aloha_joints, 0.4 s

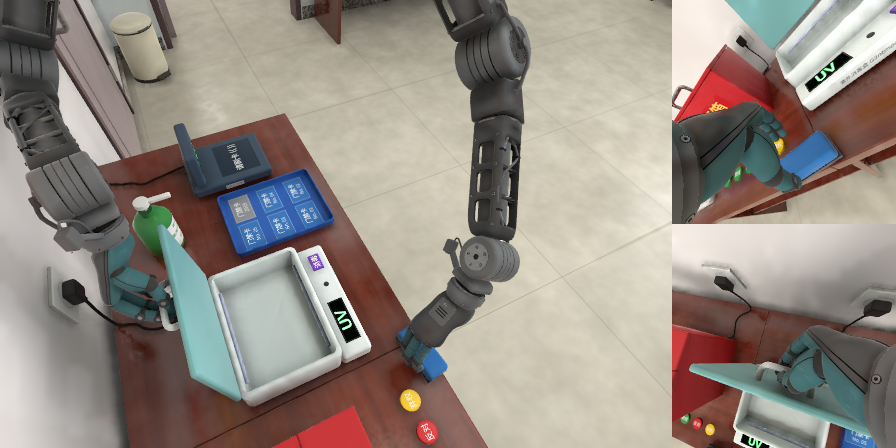R joints 22 28 -41 98 33 -74 124, 534 -82 251, 17 76 -62, 32 -64 -70, 0, tips 16 48 121, 23 55 124, 5 42 119, -10 43 56. L joints 18 39 -37 61 87 -35 -81, 526 352 71, 18 11 -98, -54 84 -1, 66, tips 15 -6 125, 21 -87 125, 4 -87 125, -12 -88 122. Torso joints 595. Base. Camera 771 172 809, -58 0 -81, -1 100 1
[0.313, 0.685, -0.653, 1.064, 1.525, -0.616, -1.413, 0.69, 0.015, -0.006, 0.125, 0.021, -0.087, 0.125, 0.004, -0.087, 0.125, -0.012, -0.088, 0.122, 0.392, 0.480, -0.722, 1.716, 0.568, -1.289, 2.159, 0.00, 0.016, 0.048, 0.121, 0.023, 0.055, 0.124, 0.005, 0.042, 0.119, -0.010, 0.043, 0.056, 0.595, 0.000, 0.000, 0.000]

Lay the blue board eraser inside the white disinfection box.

[0.320, 0.647, -0.642, 0.997, 1.548, -0.614, -1.480, 0.69, 0.015, -0.006, 0.125, 0.021, -0.087, 0.125, 0.004, -0.087, 0.125, -0.013, -0.088, 0.122, 0.387, 0.479, -0.721, 1.718, 0.557, -1.285, 2.174, 0.00, 0.020, 0.083, 0.098, 0.019, 0.034, 0.112, 0.005, 0.041, 0.122, -0.010, 0.044, 0.056, 0.594, 0.000, 0.000, 0.000]
